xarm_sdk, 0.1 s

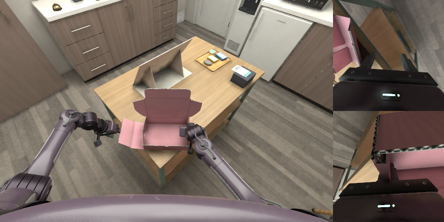R 520 -107 821, 53 0 -85, 0 100 0, 9. L 491 285 804, 14 -34 -93, -1 94 -34, 75. Base. Camera 124 4 1562, 58 1 -81, 3 -100 0
right.set_servo_cartesian([520.4, -107.3, 820.5, -179.9, 31.8, -179.8])
right.set_gripper_position(68)
left.set_servo_cartesian([490.6, 285.0, 804.3, -159.6, 7.6, -176.6])
left.set_gripper_position(576)
base.move(0.0, 0.0, 0.0)

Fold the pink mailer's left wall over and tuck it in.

right.set_servo_cartesian([520.1, -107.8, 811.1, -179.9, 32.1, -180.3])
right.set_gripper_position(0)
left.set_servo_cartesian([491.0, 263.7, 802.3, -159.6, 8.0, -176.6])
left.set_gripper_position(579)
